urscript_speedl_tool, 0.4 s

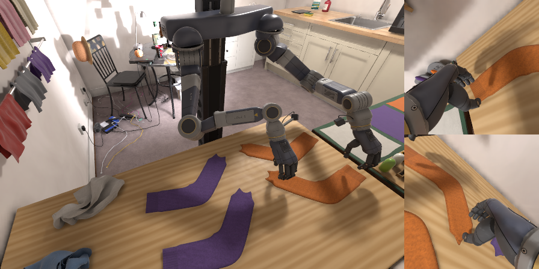R 298 608 458, 0 100 0, 42 0 -91, 45, tips 15 16 125, 21 75 125, 4 76 125, -12 76 122, -27 78 109. L 590 598 484, 0 100 0, -42 0 91, 45, tips 15 -16 125, 21 -76 125, 4 -76 125, -12 -76 122, -28 -78 109. Base. Camera 1449, -2 67 74, 100 3 0

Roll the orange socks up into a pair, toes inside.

speedl(in_tool([0.004, 0.000, 0.038, 0.00, 0.00, 0.00]), a=5) # right
rq_move(179) # right
set_thumb([0.001, 0.032, -0.005]) # right
set_index([0.000, -0.017, -0.003]) # right
set_middle([0.000, -0.010, -0.001]) # right
set_ring([0.000, -0.005, 0.000]) # right
set_little([0.000, -0.005, 0.000]) # right
speedl(in_tool([0.008, -0.031, 0.061, 0.00, 0.00, 0.00]), a=5) # left
rq_move(173) # left
set_thumb([0.001, -0.028, -0.005]) # left
set_index([0.000, 0.016, -0.001]) # left
set_middle([0.000, 0.010, -0.001]) # left
set_ring([0.000, 0.005, 0.000]) # left
set_little([0.000, 0.006, 0.000]) # left
set_base([0.000, 0.000, 0.000])
